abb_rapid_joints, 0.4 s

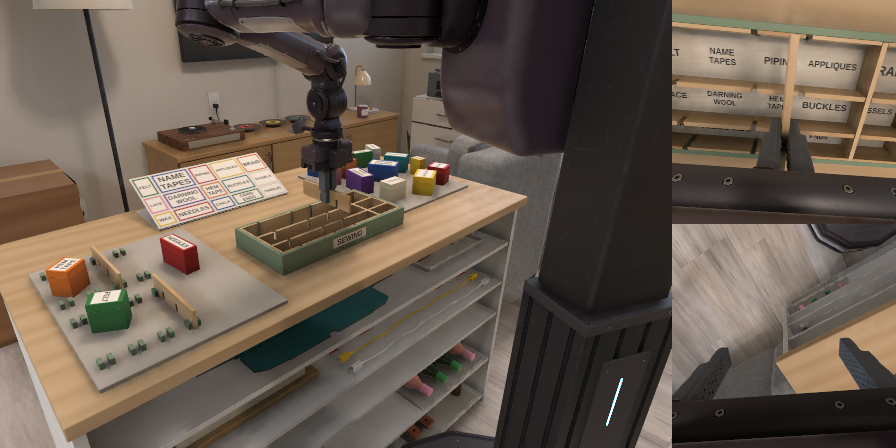R joints 91 80 -98 112 -84 -2 123, 394 -380 167, 0 0 -100, 0 100 0, 110. L joints 90 48 -110 107 -71 -6 -8, 435 209 99, 0 0 -100, 41 -91 0, 5. Torso joints 766. Base. Camera -489 490 467, 87 -28 -41, -31 -95 0
T_ROB_R: MoveAbsJ [91.5,79.8,-98.3,112.3,-83.7,-2.4,122.6], vmax, fine, tool0;
T_ROB_R: g_MoveTo 110.0;
T_ROB_L: MoveAbsJ [89.9,48.0,-110.0,106.6,-70.7,-5.7,-7.9], vmax, fine, tool0;
T_ROB_L: g_MoveTo 5.3;
Set_torso [766.2];
Set_base [0.0,0.0,0.0];

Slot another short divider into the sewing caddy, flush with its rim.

T_ROB_R: MoveAbsJ [91.5,79.9,-98.2,112.4,-83.8,-2.3,122.6], vmax, fine, tool0;
T_ROB_L: MoveAbsJ [87.2,43.1,-111.0,101.7,-67.7,-6.6,-7.9], vmax, fine, tool0;
T_ROB_L: g_MoveTo 0.3;
Set_base [-0.1,0.0,0.0];
